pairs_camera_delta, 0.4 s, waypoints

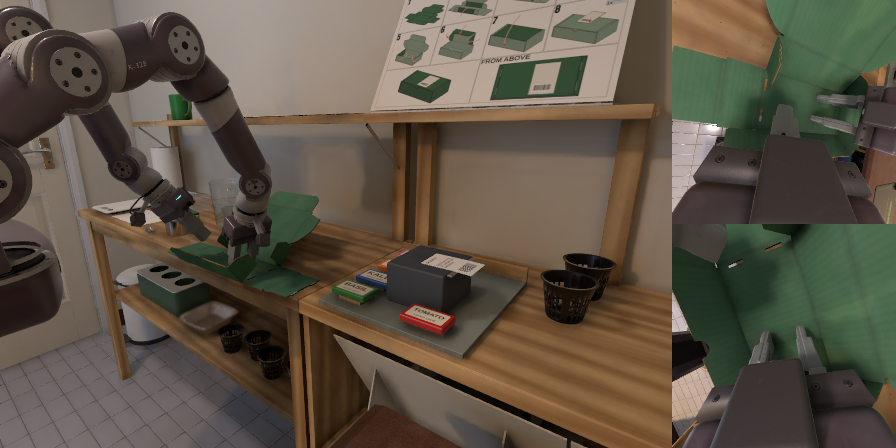R -219 84 892, -26 79 55, 75 -20 63, 35. L -322 25 926, 58 69 43, 72 -19 -67, 0. Base. Camera 1134, -3 -96 -27

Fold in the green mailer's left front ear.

R: position x=+0 y=+11 z=+2 rotation rx=-0.4 ry=+0.4 rz=+0.0 grip=+1 | L: position x=-80 y=+16 z=-30 rotation rx=+1.8 ry=-0.3 rz=-4.4 grip=+1 | base forward=+0 left=+0 turn_left=+0.0
